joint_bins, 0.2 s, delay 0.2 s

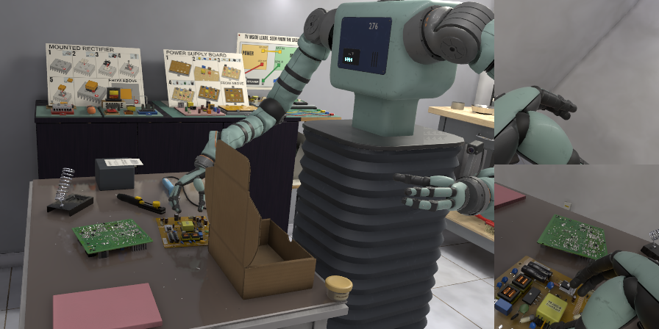R joints 15 26 -35 86 28 -44 70, 467 -137 57, 7 45 -89, 99 -16 0, 43, tips 13 12 104, 18 68 105, 3 67 105. L joints -39 47 6 114 51 26 73, 324 443 300, 82 -56 6, -56 -83 -2, 81, tips 13 10 103, 18 -89 104, 3 -89 105. Torso joints 343. Base. Camera 869 954 513, -44 -86 -27, -90 44 7

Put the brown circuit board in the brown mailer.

130 124 127 117 124 137 125 137 128 128 128 128 128 128 128 128 128 128 128 128 128 128 128 128 255 128 128 128 128 128 128 128 128 128 128 128 128 128
